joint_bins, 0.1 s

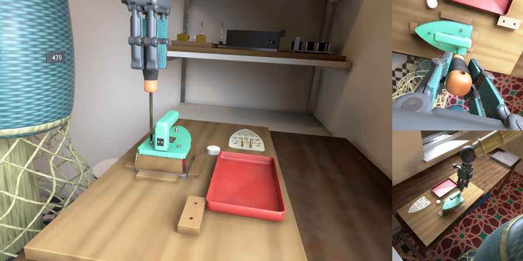R joints 151 30 38 128 -50 -56 56, 543 -116 244, -1 1 -100, 9 -100 -1, 31. Torso joints 547. Camera 798 -593 280, -29 90 -31, 94 32 5

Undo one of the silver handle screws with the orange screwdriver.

134 119 120 128 139 135 163 48 128
